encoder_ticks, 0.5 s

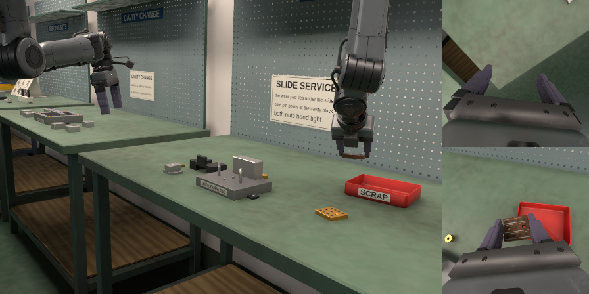R joints 12 84 -101 92 44 -17 -87, 252 -598 120, 69 -18 -70, -21 -98 3, 54. L joints -4 -5 -7 107 13 -97 87, 426 164 180, 11 -13 -98, -99 -6 -10, 94. Torso joints 649. Base. Camera -834 -458 336, 96 19 -20, 20 -98 2
2187,3003,896,3097,2554,1857,1052,54,2002,1990,1966,3265,2193,948,3038,94,649,0,0,2048

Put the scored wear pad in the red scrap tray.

2199,2877,854,2858,2595,1778,1282,44,2002,1990,1966,3263,2193,951,3037,94,650,0,0,2048
